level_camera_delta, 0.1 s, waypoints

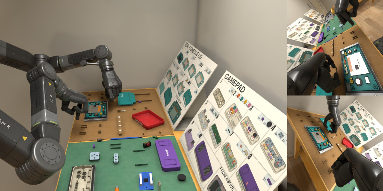R -257 473 867, 0 100 0, 83 0 56, 0, tips 21 44 80, 17 47 124, 6 43 74, -10 40 66, -22 38 60. L -159 500 1070, 0 100 0, -42 0 91, 7, tips 18 -30 106, 19 -62 108, 7 -44 65, -10 -42 58, -21 -41 53. Base. Camera 538, 0 41 91, 100 1 0

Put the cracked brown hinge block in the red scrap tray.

R500500500t501501500i500500500m500500500r500500500l500500500 L547494470500480500498t500499499i500503498m500500502r500500501l501501501 B500500500
